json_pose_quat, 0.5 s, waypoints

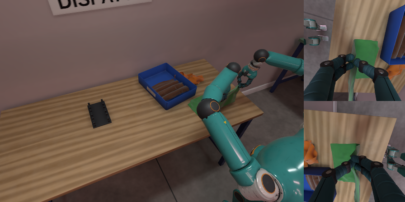R 520 -277 192, 15 0 -99, -99 -1 -15, 0, tips 0 -6 145, 12 0 145, -12 5 147. L 516 -42 195, 14 0 -99, 99 2 14, 0, tips 0 6 144, 12 -8 145, -12 -8 145. Base. Camera 80 703 977, 57 -38 -72, -55 -84 1
{"right": {"position": [0.520, -0.277, 0.192], "rotation": [0.052, -0.710, 0.700, -0.055], "gripper": 0.000, "thumb": [0.000, -0.006, 0.145], "index": [0.012, 0.000, 0.145], "middle": [-0.012, 0.005, 0.147]}, "left": {"position": [0.516, -0.042, 0.195], "rotation": [0.051, 0.697, 0.713, 0.050], "gripper": 0.000, "thumb": [0.000, 0.006, 0.144], "index": [0.012, -0.008, 0.145], "middle": [-0.012, -0.008, 0.145]}, "base": [0.000, 0.000, 0.000]}

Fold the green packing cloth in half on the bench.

{"right": {"position": [0.493, -0.277, 0.168], "rotation": [0.045, -0.711, 0.700, -0.050], "thumb": [0.000, 0.001, 0.142], "index": [0.012, -0.002, 0.144], "middle": [-0.012, -0.002, 0.144]}, "left": {"position": [0.490, -0.043, 0.171], "rotation": [0.047, 0.697, 0.714, 0.045], "thumb": [0.000, 0.003, 0.142], "index": [0.012, -0.006, 0.144], "middle": [-0.012, -0.003, 0.144]}}
